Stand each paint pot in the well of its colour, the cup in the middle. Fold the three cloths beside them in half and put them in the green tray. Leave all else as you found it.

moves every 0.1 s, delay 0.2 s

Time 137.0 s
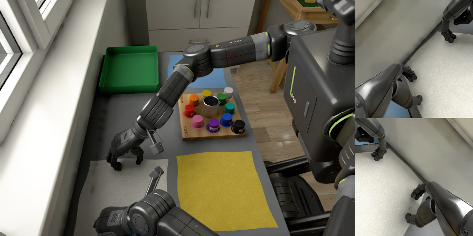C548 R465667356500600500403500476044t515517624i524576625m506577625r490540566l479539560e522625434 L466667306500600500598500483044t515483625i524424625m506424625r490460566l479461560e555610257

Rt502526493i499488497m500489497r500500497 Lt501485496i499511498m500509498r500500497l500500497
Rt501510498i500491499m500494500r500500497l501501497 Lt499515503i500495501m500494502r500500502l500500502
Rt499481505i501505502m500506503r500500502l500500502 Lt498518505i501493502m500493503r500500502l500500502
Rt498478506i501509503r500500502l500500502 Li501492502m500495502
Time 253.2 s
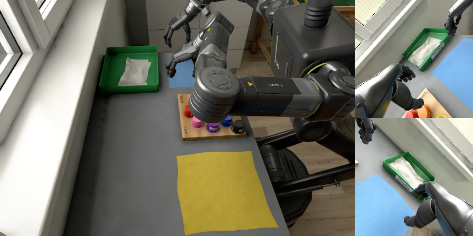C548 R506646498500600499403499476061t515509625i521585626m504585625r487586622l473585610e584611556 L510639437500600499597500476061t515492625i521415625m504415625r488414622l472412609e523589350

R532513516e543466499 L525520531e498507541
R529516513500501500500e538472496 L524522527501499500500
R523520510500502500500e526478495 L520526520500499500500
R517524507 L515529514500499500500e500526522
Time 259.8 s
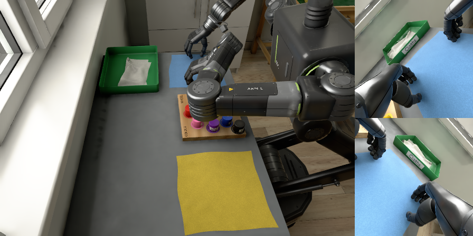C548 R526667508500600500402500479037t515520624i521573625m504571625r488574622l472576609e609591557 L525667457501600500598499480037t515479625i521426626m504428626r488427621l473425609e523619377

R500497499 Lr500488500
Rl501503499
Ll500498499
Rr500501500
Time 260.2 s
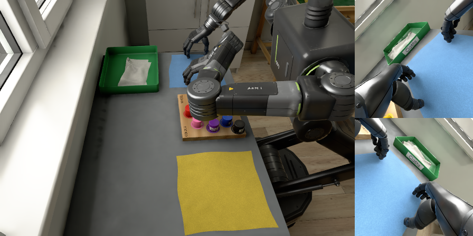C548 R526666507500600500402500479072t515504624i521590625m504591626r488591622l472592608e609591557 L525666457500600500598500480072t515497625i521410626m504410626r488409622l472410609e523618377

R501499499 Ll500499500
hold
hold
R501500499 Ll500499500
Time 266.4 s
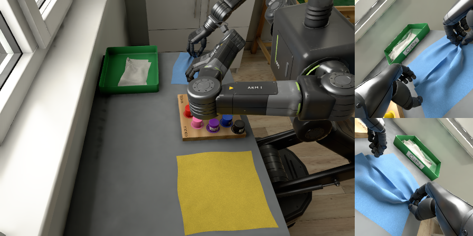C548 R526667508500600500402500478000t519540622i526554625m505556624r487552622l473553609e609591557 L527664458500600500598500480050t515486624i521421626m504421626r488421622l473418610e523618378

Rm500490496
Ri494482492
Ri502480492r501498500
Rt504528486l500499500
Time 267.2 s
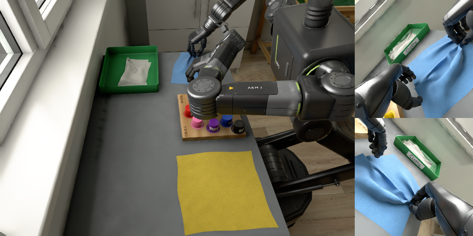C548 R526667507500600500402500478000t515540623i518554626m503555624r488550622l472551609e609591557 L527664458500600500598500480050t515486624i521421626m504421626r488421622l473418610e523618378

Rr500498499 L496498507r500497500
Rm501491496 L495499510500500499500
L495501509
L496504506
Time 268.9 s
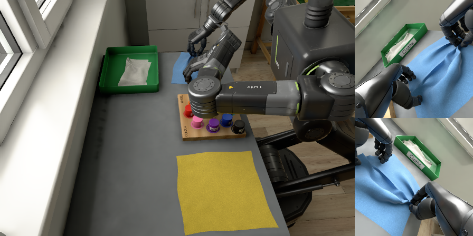C548 R526667507500600500402500478000t515540623i518554626m504555625r487549622l472550609e609591557 L525667462501600500598499480048t515483624i521421626m504419625r488423622l473420609e524620381

Ri501479491 L504500498t500496500i500506500m500505500r500504500l500504500
L504501498m500505500r500503500l500504500
Lt500496500i500506500m500505500r500505500l500504500
Rm501490496 L504501498t500496500m500505500r500503500l500503500
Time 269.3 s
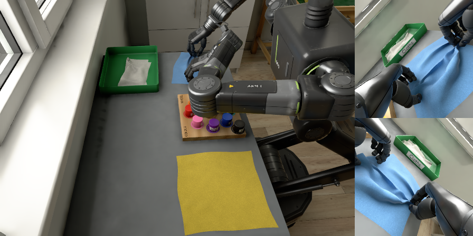C548 R526667508500600500402500478000t517540623i522554626m504555625r487549622l472550609e609591557 L526667462501600501598499480038t515478624i521426626m504424625r488428622l473426609e524619381

L504501498t500496500i500503499m500505500r500504500l500505500
L504501498t500496500m500505500r500503500
L504501499t500496500m500505500r500504500l500505500
L504500499t500496500i500501500m500505500r500503500
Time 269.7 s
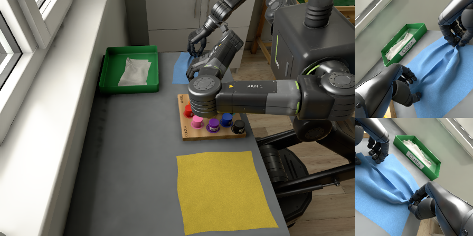C548 R526667508500600500402500479000t517540623i523554626m504554625r487549622l472550609e609591557 L527667462501600501598500480031t515474624i521426626m504430625r488432622l473431609e524619381

L504501499t500492498i500505499m500503499r500501500l500501500
Lt501480493i500512497m500507497r500501500
Lt503470487i499518495m500510496l500501500
L502500499l500501500
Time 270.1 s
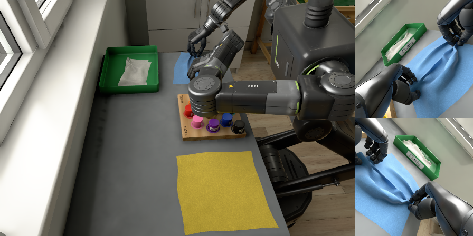C548 R526667508500600500402500479000t517540623i523554626m504554625r487549622l472550609e609591557 L528667461501600500598499480021t515467623i521431625m504432625r488435622l472434609e524619382

Lt502486494i500510498m500506499r500502500l500502500
Lt502489495i500510498r500503500l500502500
Lt501492497i500509498m500503500r500503500l500503500
L500499499t501490496i500510497m500504500r500504500l500504500
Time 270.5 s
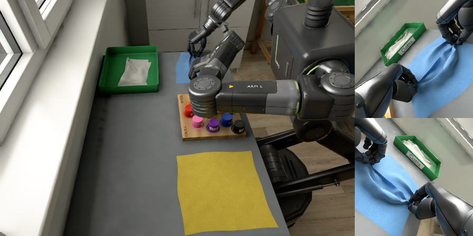C548 R526667508500600500402500478000t517540623i523554626m504554625r487549622l472550609e609591557 L528668461501600500598499480000t517453619i521439624m504440623r488438622l472436609e524619382

L499499499t502485493i500513496m500505499
Lt502483491i499514495m500506498
L499499500t502482491i499515495m500506498r500502500l500502500
hold
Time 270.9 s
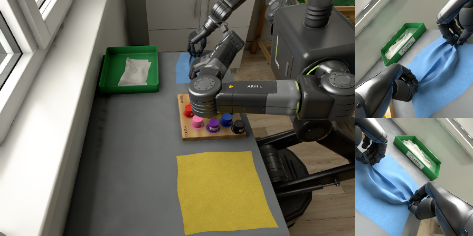C548 R526667508500600500402500478000t517540623i523554626m504554625r487549622l472550609e609591557 L528667461501600500598499480000t517453620i521439624m504442624r488441622l472440609e524619381

Lt502481491m501506498r500502500
Lt502481490i499516494m501507497l500501500
Li499517494r500502500l500501500
Lt502480490m500508497l500502500
hold
Lt502480489
Lt502479489i499518493r500501500
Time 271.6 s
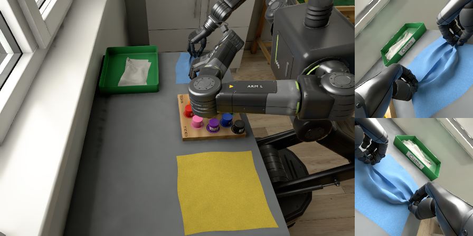C548 R526667508500600500402500478000t517540623i523554626m504554625r487549622l472550609e609591557 L528667462501600500598499480000t517452620i521438625m504442625r488445622l472443609e524619382

hold
R501498498 L501498499
R501495497 L501495500m501509497l500501500
R501492498 L500492500i498519493
R501489499r500498499 L500489499m500509496r500501500
R501487499 L501487499t502479488
R501485498 L501485499t503478488i500520493
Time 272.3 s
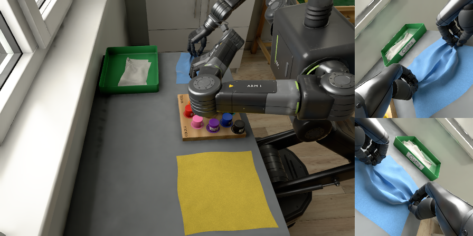C548 R526665507500600500402500479000t517540623i523554626m504555626r487549622l472550609e610590557 L528665462501600500598499480000t517452621i521438626m505443625r488446622l472444609e523618382

R500483499l500499500 L501483499
R500481499 L501482499i500520492l501501500e498481503
R500481499 L501482499m501509496r500501500e497472503
R501481499 L501481499e498470503
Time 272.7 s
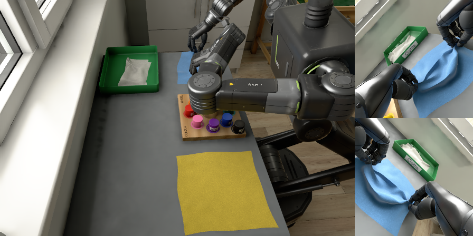C548 R526659507500600500402500478000t517540623i523554626m504555626r487548622l472549609e612588556 L528659462501600500598499480000t516452621i521439626m503443625r488447622l472444609e523614382

R501482499 L501482499e499472502
R501483499 L501483499e501478503
R501487499 L500487499e501484502
R500490499 L500490499e501488501
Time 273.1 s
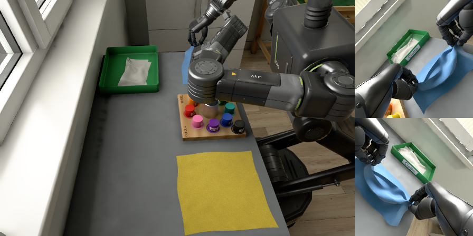C548 R526652507500600500402500478000t517540623i523554626m504555626r487548622l472549609e614587555 L528652462501600500598499480000t517452621i522439626m504444625r488447622l473445609e522602382

Le501493501
L501497499
R501499499
hold
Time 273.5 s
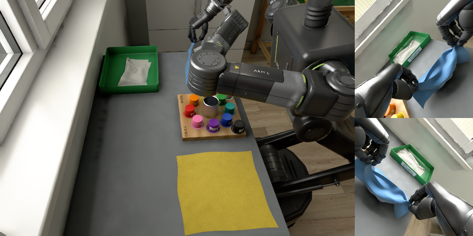C548 R526649507500600500402500478000t517540623i523554626m504555626r487548622l472549609e614587555 L528649462501600500598499480000t517452621i522439626m504444625r488447622l473445609e522599382

hold
hold
hold
hold
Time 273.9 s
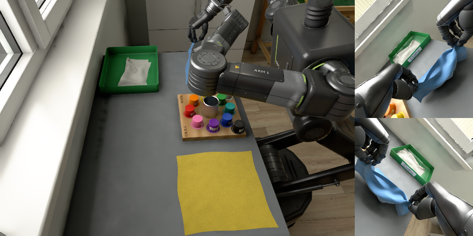C548 R526649507500600500402500478000t517540623i523554626m504555626r487548622l472549609e614587555 L528649462501600500598499480000t517452621i522439626m504444625r488447622l473445609e522599382

hold
hold
hold
hold
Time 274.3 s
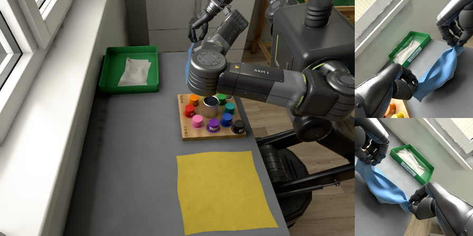C548 R526649507500600500402500478000t517540623i523554626m504555626r487548622l472549609e614587555 L528649462501600500598499480000t517452621i522439626m504444625r488447622l473445609e522599382

hold
hold
hold
hold
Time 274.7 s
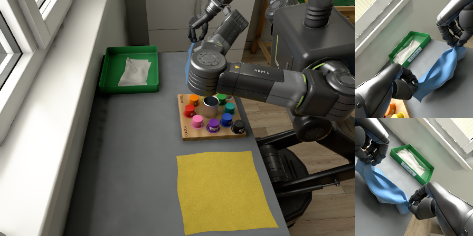C548 R526649507500600500402500478000t517540623i523554626m504555626r487548622l472549609e614587555 L528649462501600500598499480000t517452621i522439626m504444625r488447622l473445609e522599382

hold
hold
hold
hold
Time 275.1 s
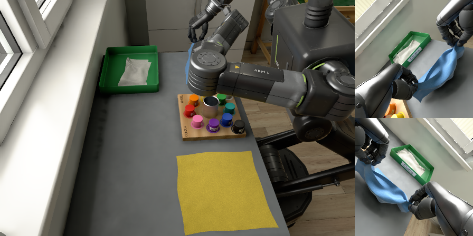C548 R526649507500600500402500478000t517540623i523554626m504555626r487548622l472549609e614587555 L528649462501600500598499480000t517452621i522439626m504444625r488447622l473445609e522599382

hold
hold
hold
hold
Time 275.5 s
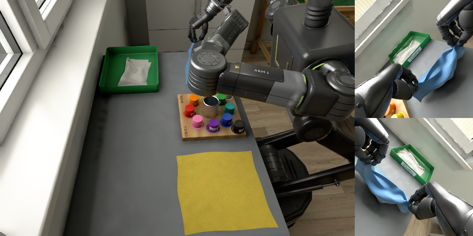C548 R526649507500600500402500478000t517540623i523554626m504555626r487548622l472549609e614587555 L528649462501600500598499480000t517452621i522439626m504444625r488447622l473445609e522599382

hold
hold
R499492500 L500493498e501488501
R498485500 L498486498500499500500e502477500
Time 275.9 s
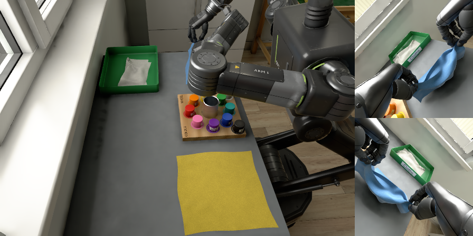C548 R526649507500600500402500478000t517540623i523554626m504555626r487548622l472549609e614587555 L528649462501600500598499480000t517452621i522439626m504444625r488447622l473445609e522599382

R497479500500499500500 L497479498e503476500
R496476500 L496475498500499501500e504474499
R491474500500498500500 L492474497500499501500e505472497
R486473499 L487473496500498500500e506468493
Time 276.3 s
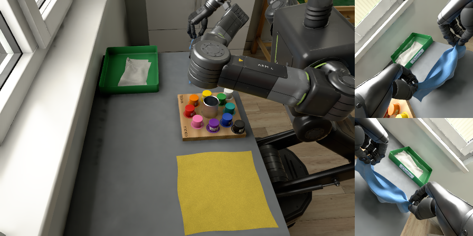C548 R525643507500600500403500478000t517540623i523554626m504555626r487548622l472549609e614587555 L527643461501600500598499481000t517452621i522439626m504444625r488447622l473445609e523592382

R481476498501498500500 L481476495e506471490
R476480497 L476479495500499500500e504481490
R473482497 L474482495500499501500
R474484497 L474484495
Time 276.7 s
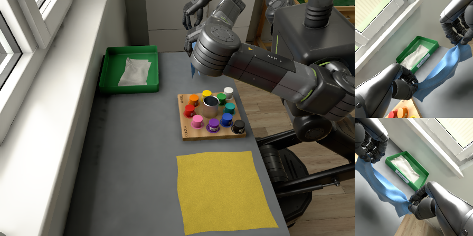C548 R517632507500600500403500475000t517540623i523554626m504555626r487548622l472549609e603595558 L519632460501600500599499483000t517452621i522439626m504444625r488447622l473445609e525578377

R476485496 L476486496
R478487496 L478487496
R482489497 L482489497
R487491498 L487490497
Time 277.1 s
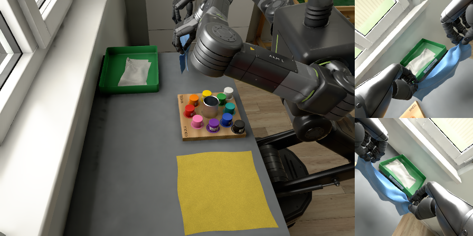C548 R506626506500600500403501475000t517540623i523554626m504555626r487548622l472549609e586608557 L508626458500600500599500483000t517452621i522439626m504444625r488447622l473445609e525577374

R493494498 L493494498
hold
L501499499
hold
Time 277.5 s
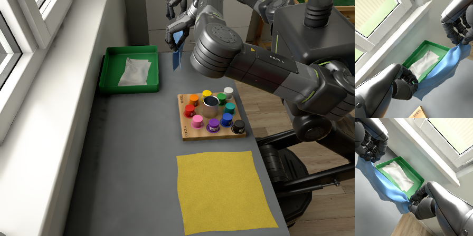C548 R502624505500600500403501475000t517540623i523554626m504555626r487548622l472549609e580611555 L504624458500600500599500484000t517452621i522439626m504444625r488447622l473445609e525577374

hold
hold
hold
hold
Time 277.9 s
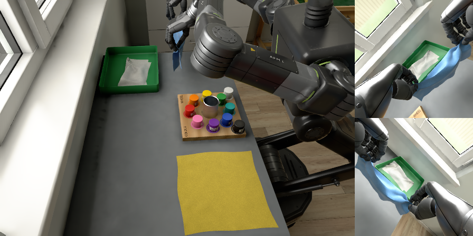C548 R502624506500600501403500475000t517540623i523554626m504555626r487548622l472549609e580611555 L504624458500600500599500484000t517452621i522439626m504444625r488447622l473445609e525577374

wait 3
R505499500 L505500499
R509500500 L509501499
R512501499 L513501499
R513501498 L514501499
R514501499 L515502499
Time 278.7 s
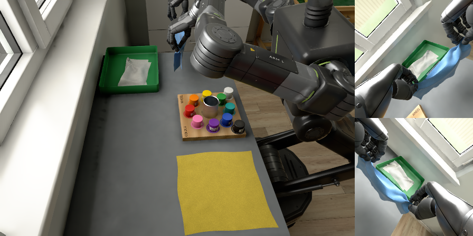C548 R505625506500600501403500475000t517540623i523554626m504555626r487548622l472549609e583609556 L507625458500600500599500484000t517452621i522439626m504444625r488447622l473445609e525577374

R516502499 L515502499e501497501
R518502499 L517502498e502495502
R519502499 L518503498
R520502499 L520503499
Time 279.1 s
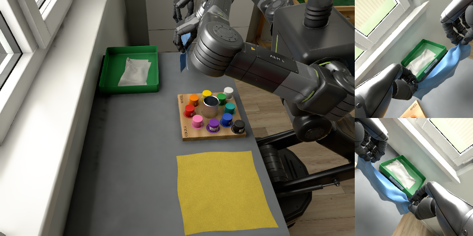C548 R511626506500600501403500475000t517540623i523554626m504555626r487548622l472549609e592604558 L513626458500600500599500484000t517452621i522439626m504444625r488447622l473445609e526576374

R520504499 L520503499
R521504500e532477497 L521503499e504492505
R521504499e532479496 L522504499e506485506
R522506499e533479494 L522507499e506489507
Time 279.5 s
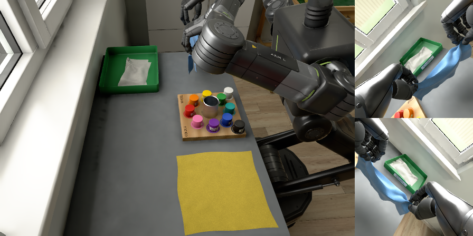C548 R519628506500600501403500475000t517540623i523554626m504555626r487548622l472549609e604594558 L521628458500600500599500484000t517452621i522439626m504444625r488447622l473445609e527575376

R521509499e530481493 L521510499e503497508
R518514499 L518515499e500503509
R514518500 L514518499e497508509
R506521500 L506521499e495516505
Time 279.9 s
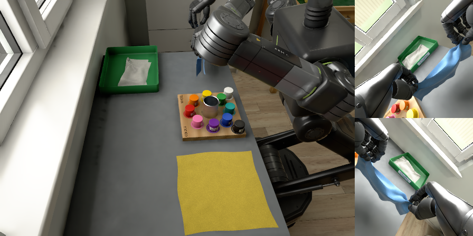C548 R527632506500600501403500475000t517540623i523554626m504555626r487548622l472549609e614588556 L528632458500600500599500484000t517452621i522439626m504444625r488447622l473445609e528572378

R498522499 L498522499500501499500e493520502
R490521499 L489520499e494517499
R485520499 L485520499e493520497
R483517499 L483517499e492527496
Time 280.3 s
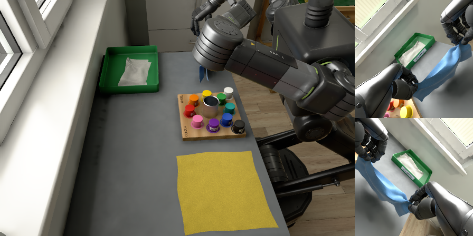C548 R528641506500600500403500475000t517540623i523554626m504555626r487548622l472549609e618585555 L530640458501600500598499483000t517452621i522439626m504444625r488447622l473445609e526577380

R483516499 L483517498e492531495
R483515499 L483516498e493531495
R484515499 L484515498e495530497
R484514499 L484514499e496530496
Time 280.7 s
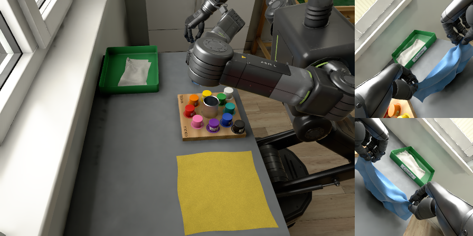C548 R521648506501600500403501475000t517540623i523554626m504555626r487548622l472549609e609591557 L522648458501600500598499483000t517452621i522439626m504444625r488447622l473445609e523588378

R485513499 L485514499e497527496
R485513499 L485514499e498521496
R486513499 L486513499e499514497
R487511499500501501500 L487511499e500515497
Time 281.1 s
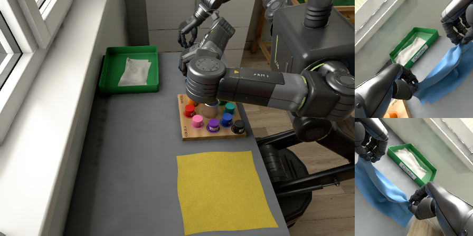C548 R513656506501600500403501475000t517540623i523554626m504555626r487548622l472549609e599600558 L515656458501600500598499483000t517452621i522439626m504444625r488447622l473445609e521602376

R488511499 L488511498e500520497
R488510499 L488510498e500517497
R488509499 L488510498
R489507499 L489508499
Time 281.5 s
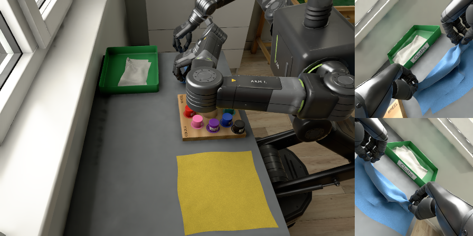C548 R508661505500600500403500476000t517540623i523554626m504555626r487548622l472549609e594605558 L509661457501600500598499483000t517452621i522439626m504444625r488447622l473445609e521609374

R491507499 L491507499e501511499
R492506499 L492506499e502515499
R493505499 L493505499e502514499
L496502499
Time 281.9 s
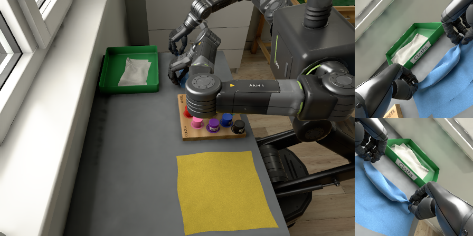C548 R503665505500600500403500476000t517540623i523554626m504555626r487548622l472549609e590609558 L505665457501600500598499483000t517452621i522439626m504444625r488447622l473445609e521613373

hold
hold
hold
R499500499 L500500499500500501500
R497501499t501522490i497487494m501495496r500503500l499505500 L498501499t501487493i498514494m501505497r500497500l499497500
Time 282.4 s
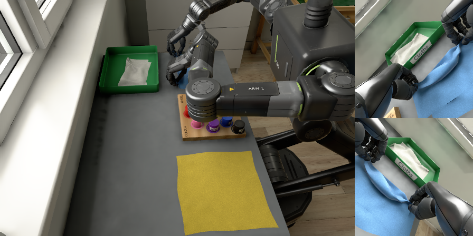C548 R502665505500600500403500476000t517540623i523554626m504555626r487548622l472549609e589610557 L503665457501600500598499483000t517452621i522439626m504444625r488447622l473445609e522615373

R496500499t499504498i498501499m500503499r500510500l499512501 L497501499t499504500i499504498m501498499r500492500l500494500
R496499500t498491501i499512501m500509500r500513500l500514500 L496499499t499517503i499498499m500493500r500490500l499490500
R496498500t498488501i499511499m500509500r501509500l500511500 L496499499t499519504i500496500m500492501r500492500l500491500
R496498499t498487502m500507500r501508500l501506499 L496498499t499517503m500494501r500495500
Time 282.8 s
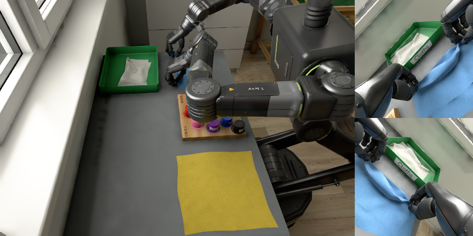C548 R500666505500600500403500476003t516540623i521558626m504559625r487556622l471559610e588611557 L502666457500600500599500483001t516457622i521440625m504441624r488441622l472439609e522615373

R496497499t499495501i500502499m500502500l501505500 L496498499t499506501m500498500
R497496499t500499500r500504500 L497496499t500501500
R498493499i500499500l500502500 L498493499
R499490499 L499490499t500499500
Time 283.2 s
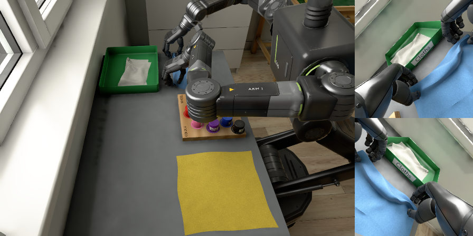C548 R498666505500600500403500476021t515529625i521565625m504565625r488564622l473567609e586613557 L500666457500600500598500483021t515472624i521435625m504436625r488436622l472433609e522615373

R501486499 L501486499
R504484499 L504483499
R510482499 L510482499
R515482499 L515483499
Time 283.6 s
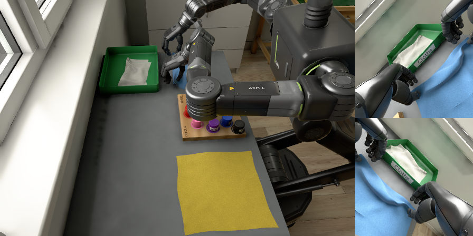C548 R498661505500600500403500476020t515529624i521565625m504564625r488565622l472567609e586612557 L500661457500600500598500483020t515471624i521435625m504436625r488436622l472433609e521613373

R520486499 L520487500
R522492499 L522492500e500495504
R521498500 L522498500e500498505
R519502500 L519502500e500501505
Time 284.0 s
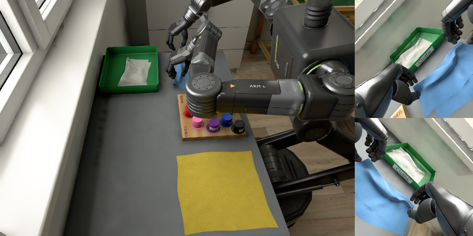C548 R506656505500600501403500476020t515529624i521565625m504564625r488565622l472567609e593605558 L507656457500600500599500483020t515471624i521435625m504436625r488436622l472433609e521610374

R514504499 L514505499
R509504499 L509503499
hold
L502500500
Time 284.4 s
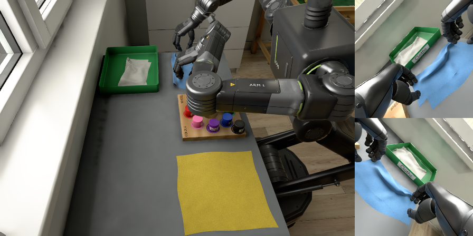C548 R511657506500600500403500476020t515529624i521565625m504564625r488565622l472567609e597601558 L513657457500600500599500483020t515471624i521435625m504436625r488436622l472433609e521611375

hold
hold
R501507494500497501500 L499507502501505501500
R501515490500494502500 L497515505501509502500
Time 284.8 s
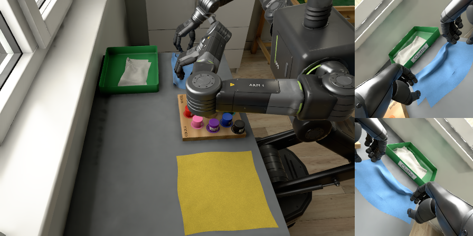C548 R512657506500600500403500476020t515529624i521565625m504564625r488565622l472567609e598601558 L513657458500600500598500483020t515471624i521435625m504436625r488436622l472433609e521611375

R501518491 L498518504500507501500
R501516496 L499516501500503501500
R501512499 L501512500
R502509499 L501509499
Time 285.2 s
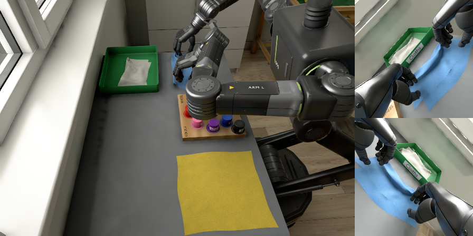C548 R512664503498600500404498471020t515529624i521565625m504564625r488565622l472567609e597603558 L512664459499600500597501474020t515471624i521435625m504436625r488436622l472433609e522615374

R501504499 L501505499
R501502499 L501503499e502507500
Le501507501
hold
